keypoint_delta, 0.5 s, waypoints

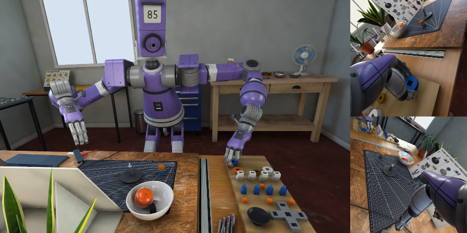R -408 308 711, -1 100 0, 63 1 -77, 96, tips 15 -12 123, 21 106 124, 4 106 125, -13 107 122. L 233 449 706, 0 100 0, 71 0 70, 39, tips 15 -19 124, 24 -72 125, 7 -73 125, -10 -40 65. Base. Camera 479, -1 32 95, 100 4 0

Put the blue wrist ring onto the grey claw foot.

R500500500t500500500i500500500m500500500r500500500 L492486498489499489510499513t501488498i499506499m500506498r500499494
